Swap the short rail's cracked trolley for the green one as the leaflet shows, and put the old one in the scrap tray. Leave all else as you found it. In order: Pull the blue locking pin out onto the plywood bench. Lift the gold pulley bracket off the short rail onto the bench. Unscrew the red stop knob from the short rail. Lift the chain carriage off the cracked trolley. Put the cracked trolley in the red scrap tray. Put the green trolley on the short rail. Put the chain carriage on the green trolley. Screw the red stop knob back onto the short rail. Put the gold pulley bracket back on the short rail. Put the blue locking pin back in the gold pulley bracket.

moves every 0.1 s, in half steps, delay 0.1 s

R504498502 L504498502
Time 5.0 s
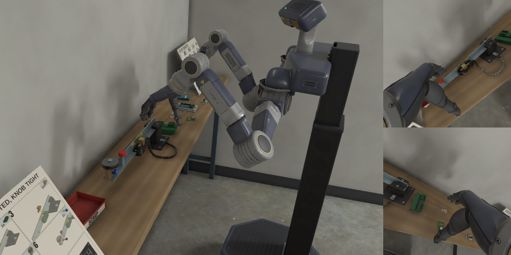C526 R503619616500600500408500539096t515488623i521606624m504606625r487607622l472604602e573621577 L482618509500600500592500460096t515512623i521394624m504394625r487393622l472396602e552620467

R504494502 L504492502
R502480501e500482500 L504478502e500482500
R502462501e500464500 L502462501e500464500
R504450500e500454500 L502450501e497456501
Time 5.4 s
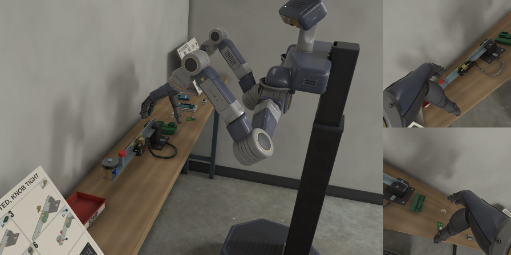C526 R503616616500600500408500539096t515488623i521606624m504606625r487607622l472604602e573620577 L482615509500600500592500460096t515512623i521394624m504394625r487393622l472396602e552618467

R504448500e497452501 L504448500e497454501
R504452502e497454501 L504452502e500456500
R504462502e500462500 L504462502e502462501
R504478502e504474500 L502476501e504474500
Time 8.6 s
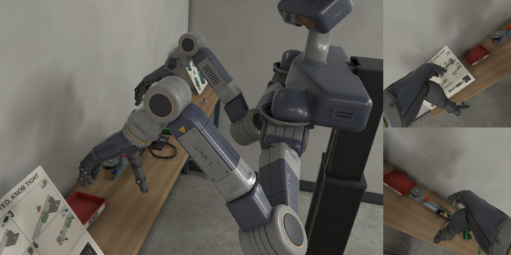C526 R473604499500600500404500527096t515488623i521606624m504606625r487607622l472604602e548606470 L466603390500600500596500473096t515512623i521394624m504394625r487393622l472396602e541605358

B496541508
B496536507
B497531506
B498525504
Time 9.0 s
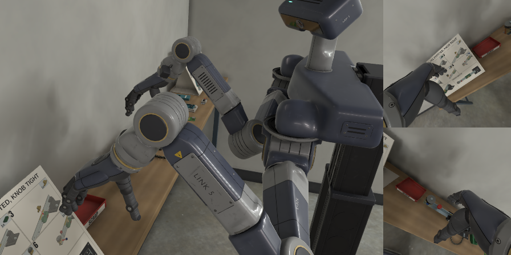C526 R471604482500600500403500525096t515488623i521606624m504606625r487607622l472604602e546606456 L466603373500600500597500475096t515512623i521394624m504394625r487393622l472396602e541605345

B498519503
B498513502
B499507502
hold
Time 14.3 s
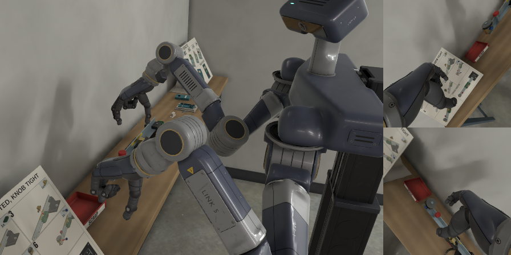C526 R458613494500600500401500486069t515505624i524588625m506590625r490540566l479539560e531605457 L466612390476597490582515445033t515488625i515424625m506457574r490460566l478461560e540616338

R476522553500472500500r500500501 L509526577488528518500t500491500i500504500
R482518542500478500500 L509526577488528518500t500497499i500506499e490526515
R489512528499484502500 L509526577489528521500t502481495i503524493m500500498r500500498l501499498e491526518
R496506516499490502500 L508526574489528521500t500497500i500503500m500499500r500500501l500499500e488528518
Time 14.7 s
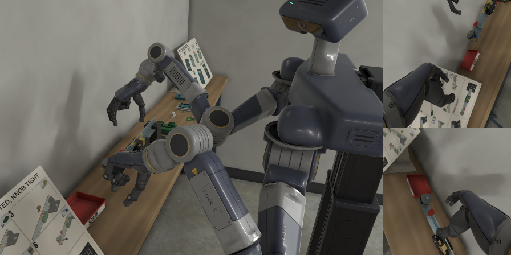C526 R453618504500600500406500467072t515504624i524590625m506591625r490540566l479539559e523603467 L467618406460591488566520428020t515479624i515431625m506457574r490460566l478461560e537623342

R498502508 L508526574490528519500t501482496i502513496m500500498r500500499l500499498e484528521
R500500504 L507526576490528519500t499507502i498487503m500500501r500500501l500500501e483526523
R503500504500500500500 L507528576490528519500e482526525
L509528577490528519500e481524524
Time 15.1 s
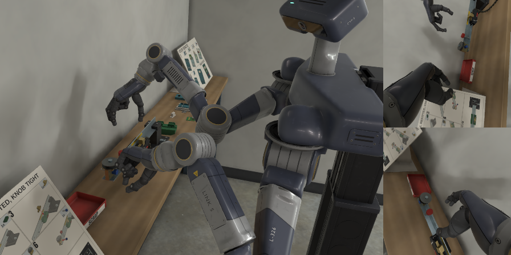C526 R452619505500600500407500464072t515503624i524590625m506591625r490540566l479539559e521603469 L467624423445583491546522414007t516469623i516438624m506457573r490460565l479461559e534629346

L508526574489528521500
L508526574489528521500
L508528574490528519500
L507528576488528518500
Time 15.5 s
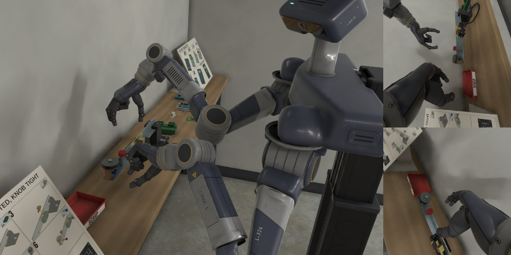C526 R452619506500600500407500464072t515503624i524590625m506591625r490540566l479539559e521603469 L467630439432573497524519405018t515477624i515430625m506457574r490460566l479461560e530633352

L505528575488528518500
L506528574490528519500
L508528574490528519500
L506528574489528521500
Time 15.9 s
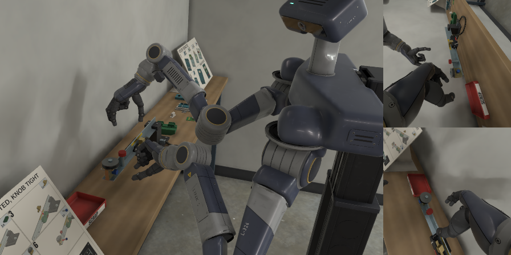C526 R452619506500600500407500464072t515503624i524590625m506591625r490540566l479539559e521603469 L468636456422563507501512401018t515477624i515430625m506457574r490460566l479461560e524636358

L503528572490528519500
L500528568491526518500
R502498501 L489528560492520514500
L475530550494514511500
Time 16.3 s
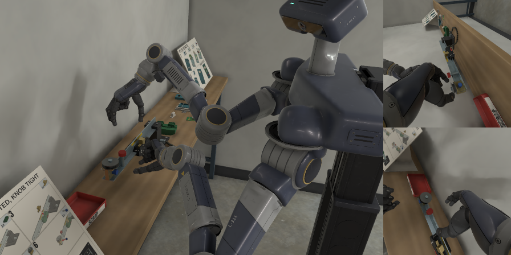C526 R452619506500600500407500464072t515503624i524590625m506591625r490540566l479539559e521603469 L467642472417552518481502402018t515477624i515430625m506457574r490460566l479461560e516636364

L466530538497508505500
L464526526
L472518514
L484510509
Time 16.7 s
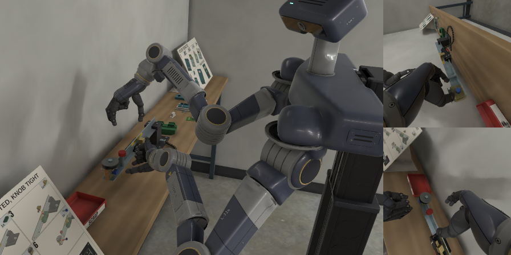C526 R452619506500600500407500464072t515503624i524590625m506591625r490540566l479539559e521603469 L459648479416550521476500403018t515477624i515430625m506457574r490460566l479461560e511635369

L493502505
L499500502
hold
L504500502
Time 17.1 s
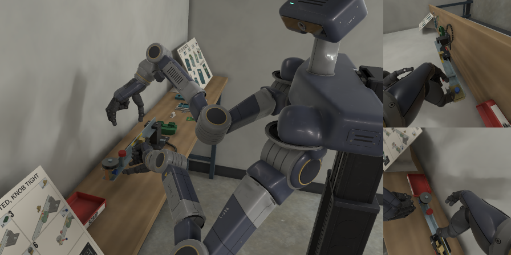C526 R452619506500600500407500464072t515503624i524590625m506591625r490540566l479539559e521603469 L457649480416550521476500403018t515477624i515430625m506457574r490460566l479461560e510635370

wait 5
R505498503 L504498502
L505498503
hold
hold
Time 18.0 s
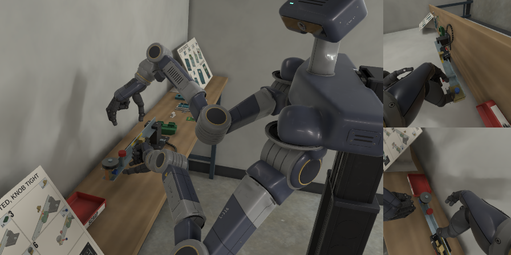C526 R452619506500600500407500464072t515503624i524590625m506591625r490540566l479539559e521603469 L458649480416550521476500403018t515477624i515430625m506457574r490460566l479461560e510635371

hold
L490510502
L479522505
L474526506
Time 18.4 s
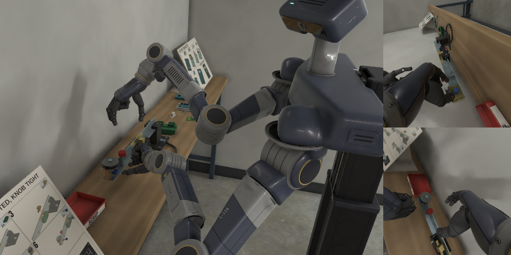C526 R452619506500600500407500464072t515503624i524590625m506591625r490540566l479539559e521603469 L456651480416550521476500403018t515477624i515430625m506457574r490460566l479461560e510635371

L473520508
L473512508
L476506507
L481500506
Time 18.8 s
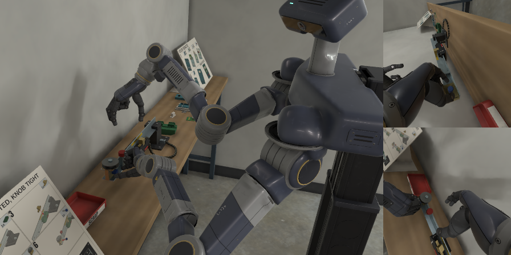C526 R452619506500600500407500464072t515503624i524590625m506591625r490540566l479539559e521603469 L450655482416550521476500403018t515477624i515430625m506457574r490460566l479461560e508635372

L488498505
L496498503
hold
L502500501
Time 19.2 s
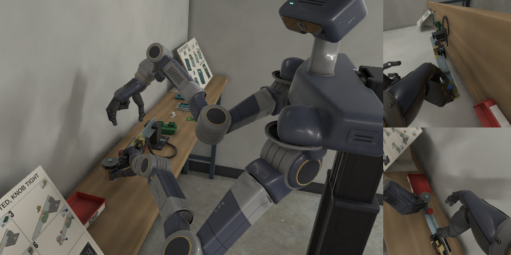C526 R452619506500600500407500464072t515503624i524590625m506591625r490540566l479539559e521603469 L447655482416550521476500403018t515477624i515430625m506457574r490460566l479461560e506633373

Lt500496500i500503500
Lt500495500
Lt500495500i500504500
Lt500496500i500504500
Lt500496500i500504500
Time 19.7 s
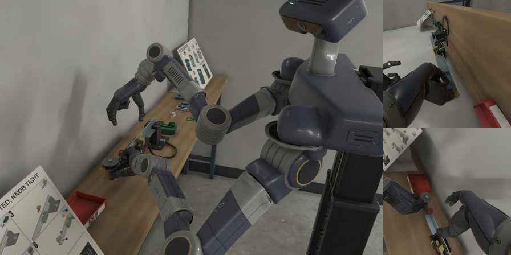C526 R452619506500600500407500464072t515503624i524590625m506591625r490540566l479539559e521603469 L447655483416550521476500403013t515472624i515433625m506457574r490460566l479461560e506633374

Lt500496500i500504500
Lt500496500i500504500
Lt500496500i500504500
Lt500501500i500501500
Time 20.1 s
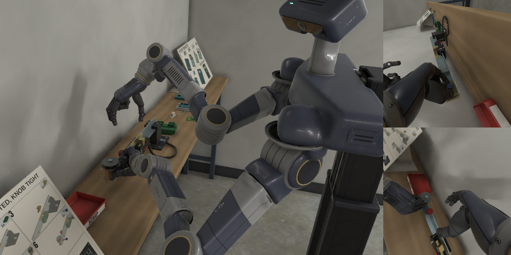C526 R452619506500600500407500464072t515503624i524590625m506591625r490540566l479539559e521603469 L447655482416550521476500403007t515468624i515437625m506457574r490460566l479461560e506633374

Lt500496499i500504499r500500499l500500499
Lt500492497i501508497m500500497r500500497l500500497
Lt501489497i502509497l501500497
Lt501489497i502510497m500500497r500500497
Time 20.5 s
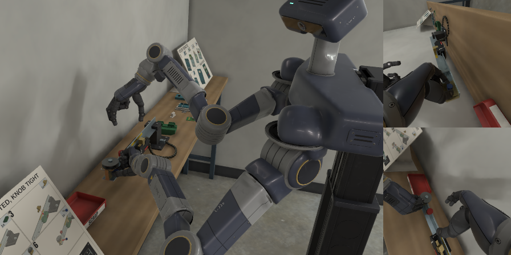C526 R452619506500600500407500464072t515503624i524590625m506591625r490540566l479539559e521603469 L447655482416550521476500403005t515467624i515439625m506457573r490460564l478461558e506633374

Lm500500497r500500497l501499498
Lm500500497l501500498
Lm500500497r500500497l500500498
Lt501489497i501510497m500500497r500500497l500500498
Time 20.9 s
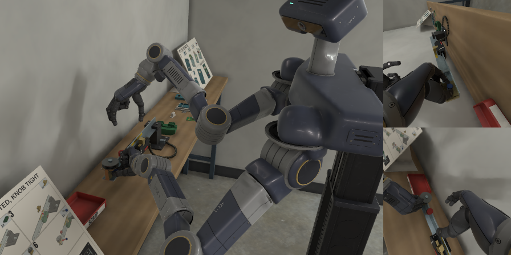C526 R452619506500600500407500464072t515503624i524590625m506591625r490540566l479539559e521603469 L447655482416550521476500403004t515467624i516439625m506456569r490460561l479460555e506633373

L507498499m500500497l500500498
L525500495m500500497r500499497l500499498
L543500491
L551498489m500499497l500499498
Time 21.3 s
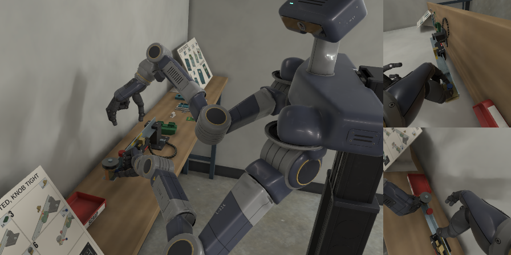C526 R452619506500600500407500464072t515503624i524590625m506591625r490540566l479539559e521603469 L450655482416550521476500403004t515467624i516439625m506456565r490460558l479460553e507634373

L555498486
L556500484r499499499l500499499
R501500498500502500500 L552504478499500497500
R495506484500514500500 L536518458498500492500
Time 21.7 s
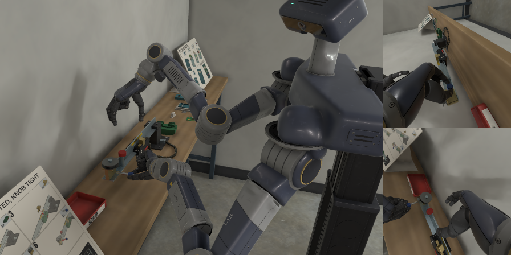C526 R452619506500600500407500464072t515503624i524590625m506591625r490540566l479539559e521603469 L462655478416550521476500403005t515467624i516439625m507455563r490459556l478459551e515640370

R487512466500528500500 L515530438497500489500r500498499
R482512457500534500500 L500538428496498486500
R482512457502534501500 L497542428496498486500
R481514458502534501500 L498542449497500489500
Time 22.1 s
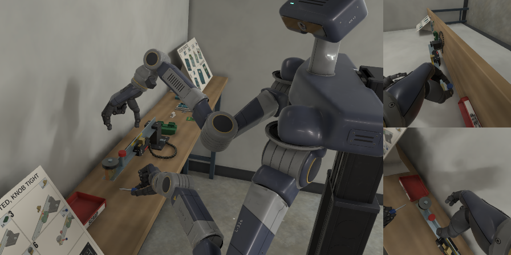C526 R449621498500600500401500484072t515503624i524590625m506591625r490540566l479539559e525606464 L465662465420557519476500403005t515467624i516439625m507455563r490457556l478458551e522636359

R480516460499534502500 L499540472
R482514461499534502500e523510478 L500540491499500497500
R484516462500532500500e519506481 L503538499
R487518466500528500500 L503530499
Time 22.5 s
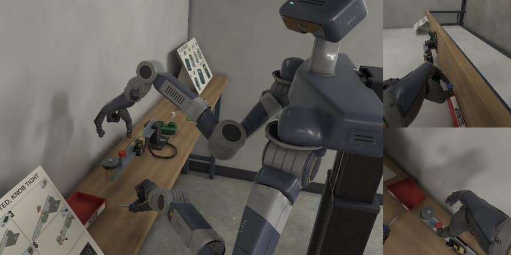C526 R444625489500600500400500510072t515503624i524590625m506591625r490540566l479539559e530609459 L464672459423561519476500403005t515467624i516439625m507455563r490457556l478458551e525631353

R490524472500524500500 L504520502
R494534486500514500500 L502510501
R498540495500506500500
R502530501
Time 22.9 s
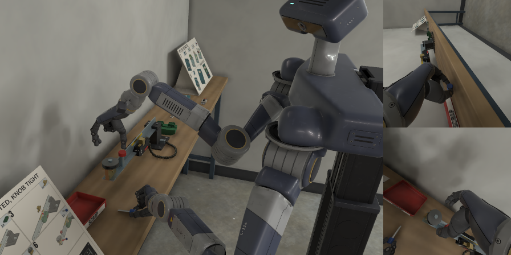C526 R442631484500600500403500524072t515503624i524590625m506591625r490540566l479539559e533612457 L464676459423561519476500403005t515467624i516439625m507455563r490457556l478458551e526633354

R504518500
R504508500
R502504501
hold
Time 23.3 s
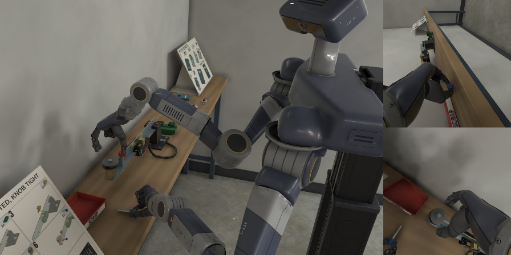C526 R442635484500600500403500524072t515503624i524590625m506591625r490540566l479539559e535615457 L464676459423561519476500403005t515467624i516439625m507455563r490457556l478458551e526633354

hold
hold
R504518502 Lt501495499i501505499
R502538501 Lt500501500i500501500
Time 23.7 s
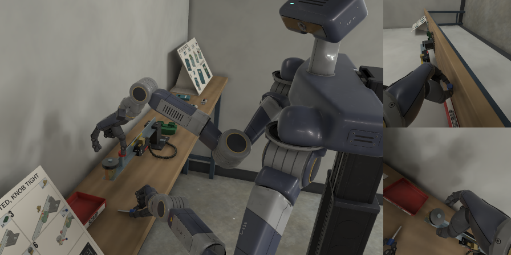C526 R442637484500600500403501524072t515503624i524590625m506591625r490540566l479539559e535616458 L464676459423561519476500403005t515467624i516439625m507455563r490457556l478458551e526633354

R502544501 Lt500501500i500499500
R500540500501500503500e511518501 Lt500503500i500497500
R502530501 Lt500503500i500496500
R504518500t500505500i500496500m501496500 L504496500t500507500i500494500m500500502r500501502l500501501
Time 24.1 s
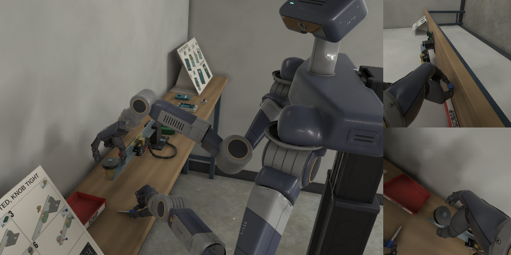C526 R441646484500600500403500524072t515503624i524590625m506591625r490540566l479539559e537621458 L464676459423561519476500403009t515470624i516436625m507455563r490457556l478458551e526633354

R503508499i500495500m501495500 L513478498m500503504r500504503l501503503
R502502501t500505500i500495500m500495500 L520460497m500502508r500501505l501502505
Rt500505500i500495500m500495500 L516470500m500501507r500501504l500501503e513508498
Rt500504500i500495500m500495500 Lm500499506r500500506l500500502e527532510
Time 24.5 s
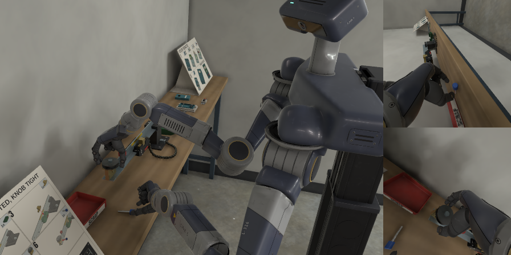C526 R441647483500600500403499524062t515508624i524585625m506586625r490540566l479539559e537622458 L467671458423561519476500403016t515475624i516431625m507458569r490459560l479461555e527632352

Rt500504500i500495500m500495500 L502498501i499500500m500500502r500501505l500500502e534544518
Rt500504500i500495500m500495500 Lm500500502r500500504e536546522
Rt500504500i500495500m500495500 Lm500499502r500500502e540548528
Rt500504500i500495500m500495500 Ll500500502e541548533
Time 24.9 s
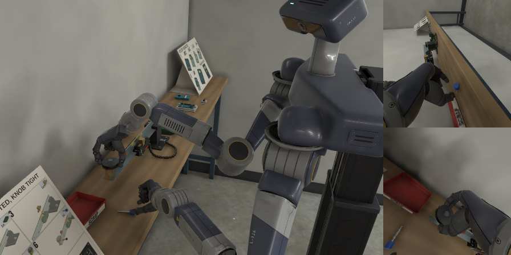C526 R441647484500600500403499524050t515514624i524578625m506579625r490540566l479539559e537622458 L467670458423561519476500403017t515476624i515431625m507457573r490460565l478461557e536643357

Rt500504500i500495500m500495500 Le543548539
Rt500499500i499500500m500498500 Le544548544
Rt500508499i499496499m500497499r500500499 Ll501500501e543546550
Rt501516498i499493499m500493498r500500497l500500497 Le543544555
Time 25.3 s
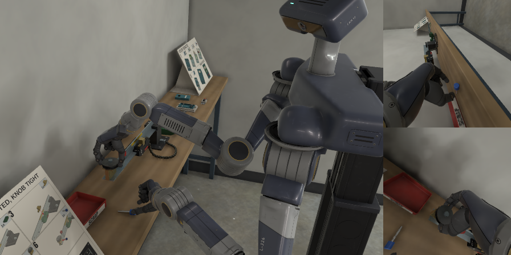C526 R441647484499600500403499524048t515514624i524577626m506576626r490540566l479539559e537622458 L467670458423561519476500403017t515476624i515431625m507456574r490460566l478461559e544651363

Rt501523496i499489498m500490497 Le542540561
Rt502521496r500500497 Le541536567
Rt502521496i499487498m499488497r500500497l501500498 L505492496498498499500t500502500i500498500e533528556
Rr500500497l501501498 L508474484e515510524
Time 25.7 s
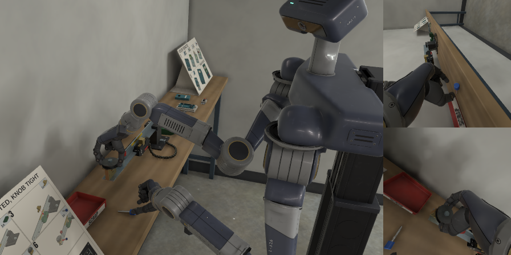C526 R441647484499600500403499524044t515517624i524576625m506576625r490540563l479540556e537622458 L467670458423561519477500403018t515476624i515430625m507456574r490460566l479461559e555661379

Rr500500497l501501498 L507460465499500497500e496496491
Rt502521496r500500497l500500498 L497458442499500493500
L486460424500498491500
Rm500489497r500501497l500500498 L479462416500498491500
